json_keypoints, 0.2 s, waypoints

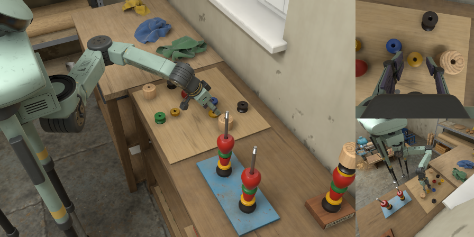R 756 -11 55, 52 5 -85, 9 -100 0, 56. Base. Camera 217 -881 953, 30 67 -68, 89 -46 -6
{"arm": {"points": [693.4, -17.1, 157.6, 752.4, 26.4, 55.4, 759.1, -49.0, 55.1]}, "base": [0.0, 0.0, 0.000]}

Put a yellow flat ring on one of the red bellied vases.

{"arm": {"points": [703.2, -16.6, 141.3, 762.5, 26.8, 39.2, 769.2, -48.6, 39.0]}, "base": [-0.1, -0.1, 0.000]}
